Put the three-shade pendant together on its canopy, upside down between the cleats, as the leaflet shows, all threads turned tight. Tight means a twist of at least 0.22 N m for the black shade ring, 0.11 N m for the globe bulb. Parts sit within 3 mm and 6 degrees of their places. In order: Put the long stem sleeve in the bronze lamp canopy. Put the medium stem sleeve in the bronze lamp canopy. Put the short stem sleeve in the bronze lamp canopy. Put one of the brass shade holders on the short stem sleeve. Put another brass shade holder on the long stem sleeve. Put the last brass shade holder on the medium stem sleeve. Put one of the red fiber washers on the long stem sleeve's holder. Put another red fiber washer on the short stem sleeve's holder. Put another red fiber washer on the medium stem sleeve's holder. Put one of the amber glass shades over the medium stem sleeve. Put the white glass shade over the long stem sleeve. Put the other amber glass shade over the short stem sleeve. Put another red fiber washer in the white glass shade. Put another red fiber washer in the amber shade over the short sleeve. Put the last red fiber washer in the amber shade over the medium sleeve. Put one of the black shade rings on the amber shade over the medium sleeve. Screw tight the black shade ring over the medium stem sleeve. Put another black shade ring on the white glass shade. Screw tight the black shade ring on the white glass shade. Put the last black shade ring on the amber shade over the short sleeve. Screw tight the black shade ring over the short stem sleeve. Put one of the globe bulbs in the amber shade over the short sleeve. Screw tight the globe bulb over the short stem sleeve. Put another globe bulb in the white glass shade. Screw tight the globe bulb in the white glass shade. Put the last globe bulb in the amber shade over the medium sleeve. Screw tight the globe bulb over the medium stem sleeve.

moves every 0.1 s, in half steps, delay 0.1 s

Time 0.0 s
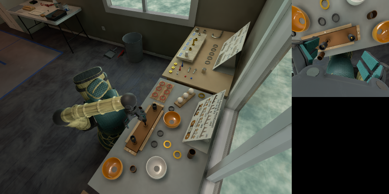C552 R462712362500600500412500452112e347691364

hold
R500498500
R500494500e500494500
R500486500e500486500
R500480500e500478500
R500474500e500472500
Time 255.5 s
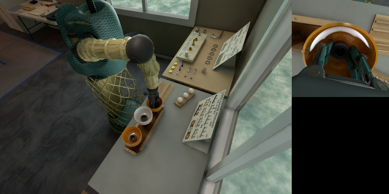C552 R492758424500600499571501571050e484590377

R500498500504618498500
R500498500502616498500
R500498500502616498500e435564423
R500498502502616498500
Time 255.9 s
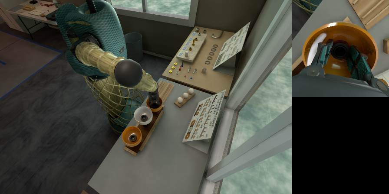C552 R492758424500600500600500492050e471603357

R500498500502616498500e441564442
R500498502502614498500
R498498502502616498500e448560457
R498498502502614500500
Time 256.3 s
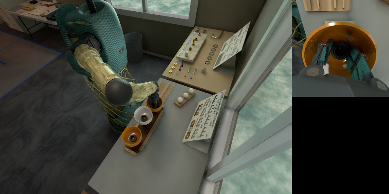C552 R492758424500600500559500419050e459616345

R498498502502612500500e455554467
R498498502502610500500
R498498502502610498500e458550474
R498498502502608498500
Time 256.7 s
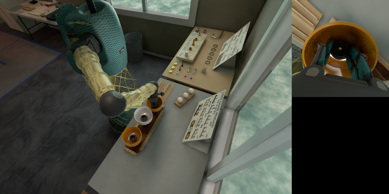C552 R492758424500600499480499402050e450627339

R500498502504608498500e460548480
R500498502504610498500
R500498502504610498500e460546482
R500498502502610498500
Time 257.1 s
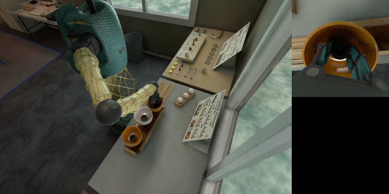C552 R492758424500600499415499447050e443637335

R500498502502610498500e465544488
R500498502502586498500
R500498502502542496500
hold
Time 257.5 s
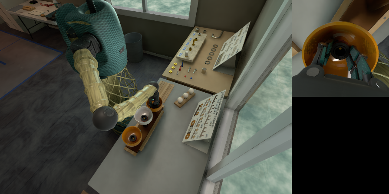C552 R492759424499600500402499520050e437646333

R500498502500500498500
hold
hold
R500498502498500498512
hold
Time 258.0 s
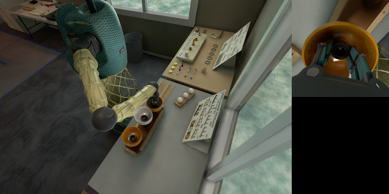C552 R492759424500600501403500524050e436646332

hold
hold
R500500500500474500500
R500500500498432500500e518478506
